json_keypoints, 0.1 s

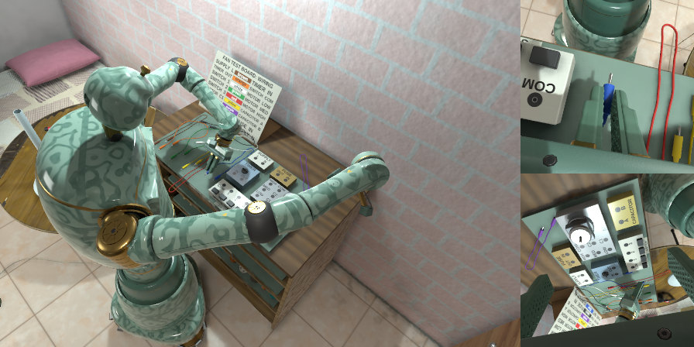R 593 -182 1179, -18 35 -92, -89 -46 1, 110. L 310 224 898, -48 -31 -82, -55 84 0, 9. Base. Camera 207 -653 1948, 22 60 -77, 96 -26 7
{"right": {"points": [615.3, -222.9, 1289.3, 651.0, -151.6, 1178.6, 535.5, -211.4, 1179.2]}, "left": {"points": [367.7, 262.1, 996.8, 302.5, 236.6, 898.3, 318.4, 212.2, 898.4]}, "base": [0.0, 0.0, 0.000]}

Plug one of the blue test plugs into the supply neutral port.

{"right": {"points": [615.5, -222.9, 1289.2, 651.2, -151.7, 1178.4, 535.8, -211.4, 1179.1]}, "left": {"points": [388.4, 249.1, 1031.9, 348.0, 235.3, 919.4, 358.9, 218.6, 919.3]}, "base": [0.1, 0.1, 0.000]}
